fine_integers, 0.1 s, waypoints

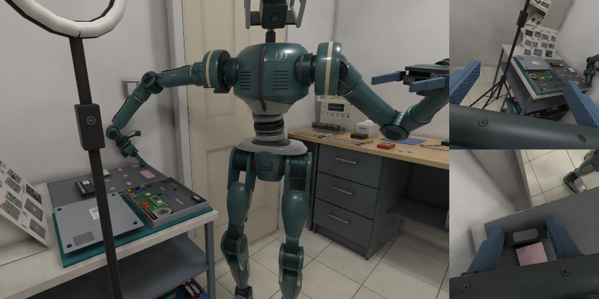R 80 -639 829, -47 32 -82, 57 82 0, 56. L 307 372 1216, 51 -85 -15, -84 -53 11, 110. Base. Camera 1044 243 1234, -88 -38 -27, -39 92 -2
7966,-63935,82852,-7596,-24405,-2374,5587,30688,37201,121635,17593,-8662,14223,11000,0,0,0

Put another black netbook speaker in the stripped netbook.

7952,-63889,82947,-7600,-24374,-2204,4265,30699,37210,121595,17593,-8662,14223,11000,5,-17,0
